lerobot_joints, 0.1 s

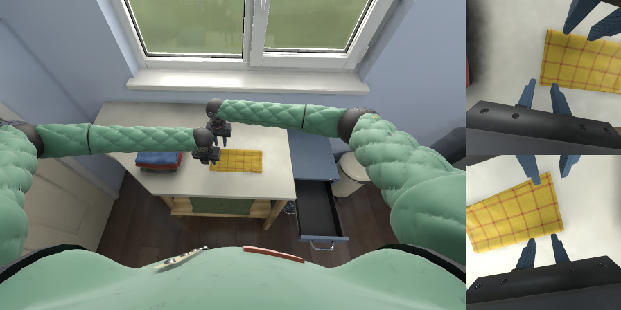R joints 59 19 -90 86 65 -82 -103, 701 60 843, -10 -3 -99, 13 99 -5, 31. L joints 58 41 -98 112 48 -70 73, 599 107 839, 12 -4 -99, -12 -99 3, 31. Torso joints 894. Base. Head 0 57. Camera 136 3 1639, 53 0 -85, 0 -100 0
{"right_j1.pos": 59.1, "right_j2.pos": 18.8, "right_j3.pos": -90.1, "right_j4.pos": 86.4, "right_j5.pos": 65.3, "right_j6.pos": -82.1, "right_j7.pos": -102.6, "right_grip.pos": 28, "left_j1.pos": 58.1, "left_j2.pos": 41.1, "left_j3.pos": -98.0, "left_j4.pos": 112.1, "left_j5.pos": 48.4, "left_j6.pos": -70.0, "left_j7.pos": 73.2, "left_grip.pos": 28, "t1.pos": 894.0, "forward.pos": 0.0, "left.pos": 0.0, "turn_left.pos": 0.0, "pan.pos": -0.1, "tilt.pos": 57.3}

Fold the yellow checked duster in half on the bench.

{"right_j1.pos": 58.9, "right_j2.pos": 15.3, "right_j3.pos": -90.7, "right_j4.pos": 82.8, "right_j5.pos": 65.6, "right_j6.pos": -82.3, "right_j7.pos": -105.5, "right_grip.pos": 28, "left_j1.pos": 57.2, "left_j2.pos": 40.7, "left_j3.pos": -97.3, "left_j4.pos": 110.9, "left_j5.pos": 48.7, "left_j6.pos": -69.6, "left_j7.pos": 74.7, "left_grip.pos": 28, "t1.pos": 894.2, "forward.pos": 0.0, "left.pos": 0.0, "turn_left.pos": 0.0, "pan.pos": 0.0, "tilt.pos": 57.3}
